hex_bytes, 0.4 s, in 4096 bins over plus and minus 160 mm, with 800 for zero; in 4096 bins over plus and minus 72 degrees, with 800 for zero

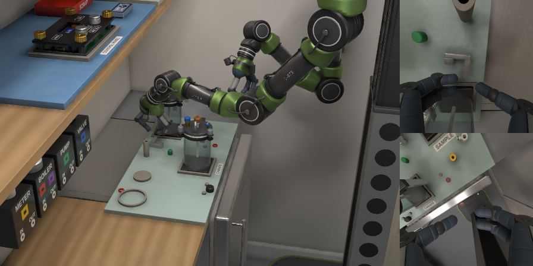R 152 910 1887, 0 100 0, 65 0 76, 28, tips 0 -23 130, 12 22 131, -12 22 131. L -161 1061 1904, 5 99 13, -95 0 33, 28, tips 0 23 129, 12 -22 130, -12 -22 131. Base. Camera 1117, 0 49 87, 100 0 0

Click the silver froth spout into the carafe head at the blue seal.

800800800800800800C6B8008008008008008008008008007FB804821800800800C62800800800800800800800800800800800800
